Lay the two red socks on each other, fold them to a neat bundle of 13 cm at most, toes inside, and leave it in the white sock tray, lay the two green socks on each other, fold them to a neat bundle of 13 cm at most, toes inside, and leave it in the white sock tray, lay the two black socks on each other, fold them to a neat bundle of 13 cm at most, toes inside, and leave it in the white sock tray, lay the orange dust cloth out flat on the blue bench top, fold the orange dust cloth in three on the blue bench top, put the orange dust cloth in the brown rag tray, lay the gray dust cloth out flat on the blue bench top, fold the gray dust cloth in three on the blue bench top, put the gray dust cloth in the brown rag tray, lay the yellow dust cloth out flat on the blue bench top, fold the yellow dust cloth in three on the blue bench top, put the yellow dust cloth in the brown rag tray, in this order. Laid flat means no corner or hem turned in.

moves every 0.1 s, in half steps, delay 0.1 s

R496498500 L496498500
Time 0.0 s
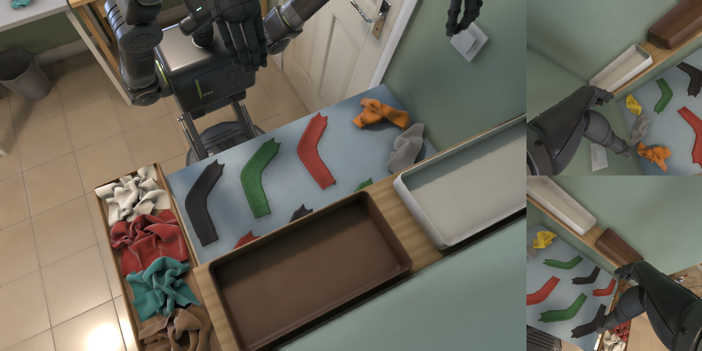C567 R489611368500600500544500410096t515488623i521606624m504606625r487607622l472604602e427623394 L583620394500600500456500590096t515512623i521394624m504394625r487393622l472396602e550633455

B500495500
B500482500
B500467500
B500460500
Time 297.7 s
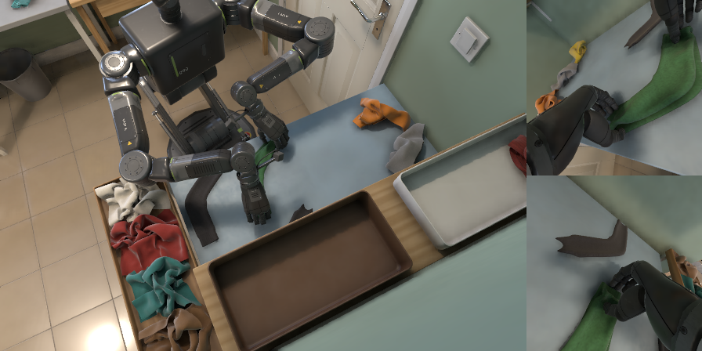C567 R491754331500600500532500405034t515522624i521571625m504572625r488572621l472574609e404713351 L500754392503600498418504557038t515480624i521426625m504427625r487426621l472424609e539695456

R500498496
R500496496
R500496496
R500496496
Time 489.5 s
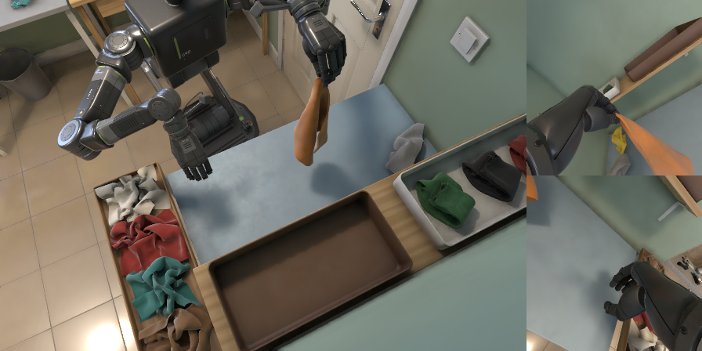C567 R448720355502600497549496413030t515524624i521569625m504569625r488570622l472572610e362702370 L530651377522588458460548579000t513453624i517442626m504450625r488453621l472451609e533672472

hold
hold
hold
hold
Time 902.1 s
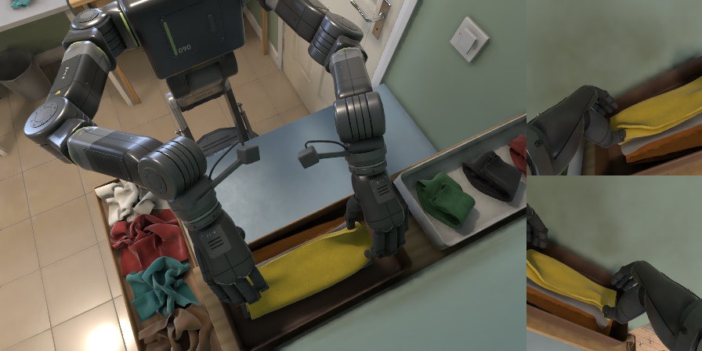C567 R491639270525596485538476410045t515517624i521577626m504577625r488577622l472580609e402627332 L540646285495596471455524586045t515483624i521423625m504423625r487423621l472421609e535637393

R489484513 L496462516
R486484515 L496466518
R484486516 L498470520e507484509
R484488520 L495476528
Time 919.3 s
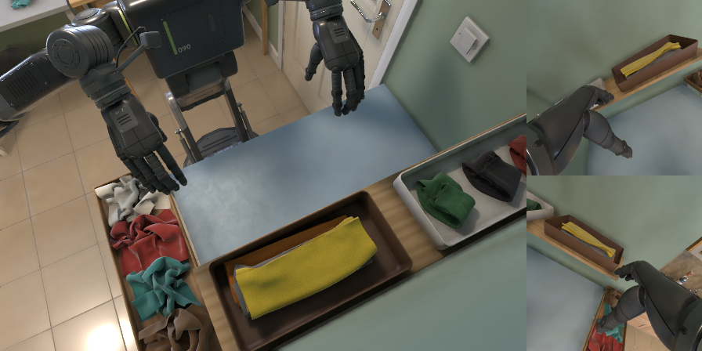C567 R452635320522597491542483411096t515488623i521605625m504606625r488606622l472604602e359627340 L527635357494597478453517586096t515512623i521396625m504394626r487393622l472396602e569631436

R495500513 L496502516
R493500513 L498502516
R493500513 L498500516
R495500513 L496500516
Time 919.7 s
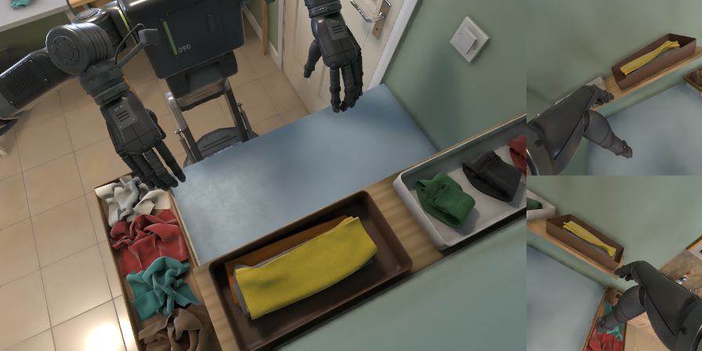C567 R451636322522597491542483411096t515488623i521605625m504606625r488606622l472604602e358627340 L527636359494597478453517587096t515512623i521396625m504394626r487393622l472396602e570631438

R495500510 L497498514
R497500508 L497498510
hold
R500498504
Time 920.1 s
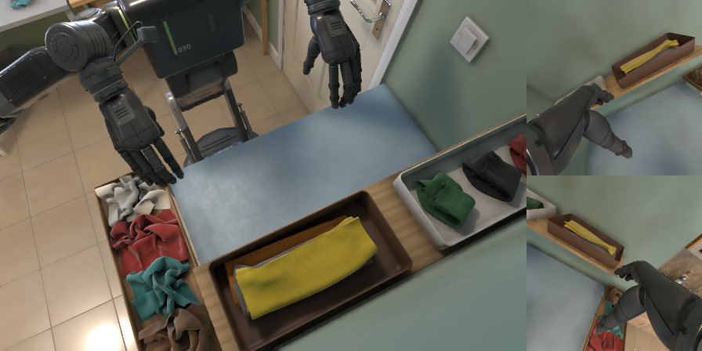C567 R450636324522597491542483411096t515488623i521605625m504606625r488606622l472604602e358628340 L526636361494597478453517587096t515512623i521396625m504394626r487393622l472396602e570631439

L500498504
hold
hold
hold
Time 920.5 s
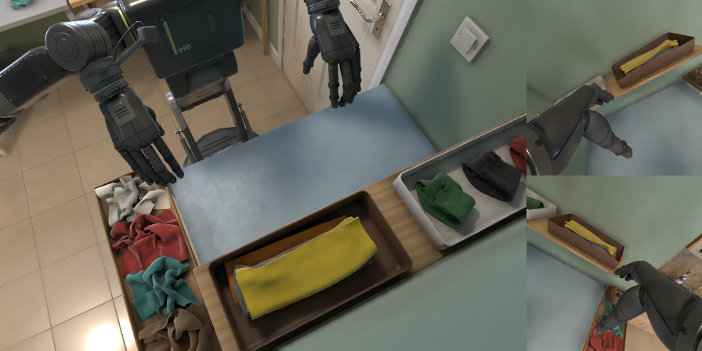C567 R450636324522597491542483411096t515488623i521605625m504606625r488606622l472604602e358627340 L526636361494597478453517587096t515512623i521396625m504394626r487393622l472396602e570631439

hold
hold
hold
hold
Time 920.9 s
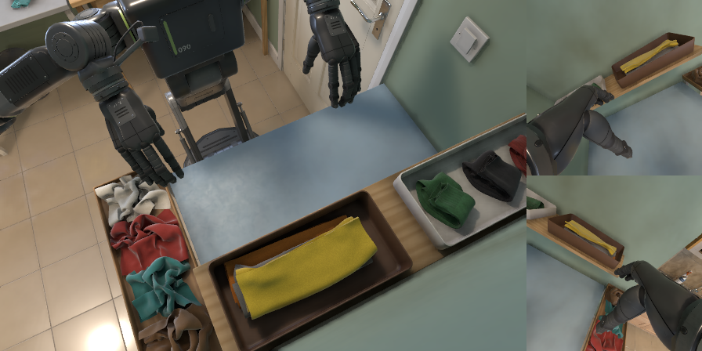C567 R450636324522597491542483411096t515488623i521605625m504606625r488606622l472604602e358627340 L526636362494597478453517587096t515512623i521396625m504394626r487393622l472396602e570631439

done
